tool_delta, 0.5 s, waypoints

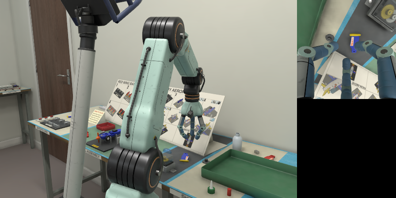R 176 385 1057, 0 100 0, -73 0 68, 36, tips 0 -26 147, 23 13 146, -23 13 147. Base. Camera 518, 0 21 98, 100 2 0

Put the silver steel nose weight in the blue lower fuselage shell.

R500500500499500500500i500500500m500500500 B528430499
